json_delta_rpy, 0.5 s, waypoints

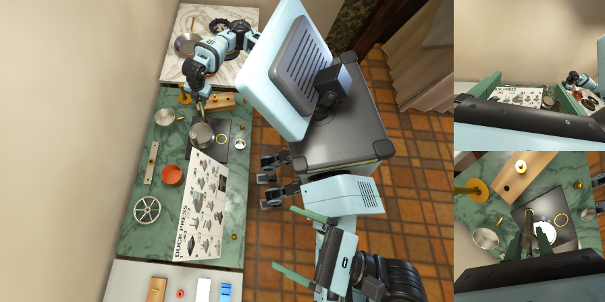R 473 -275 979, 0 0 -100, -91 42 0, 28. L 266 332 1329, 87 -47 -15, -46 -88 8, 110. Base. Camera 390 316 1801, -3 -37 -93, -100 8 0

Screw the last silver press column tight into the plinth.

{"right": {"position": {"x": -0.9, "y": 0.5, "z": 0.1}, "rotation": {"roll": 0.0, "pitch": 0.0, "yaw": 0.1}, "grip": 0.35}, "left": {"position": {"x": -0.4, "y": 0.4, "z": 0.0}}, "base": {"forward": -0.1, "left": 0.0, "turn_left": 0.0}}
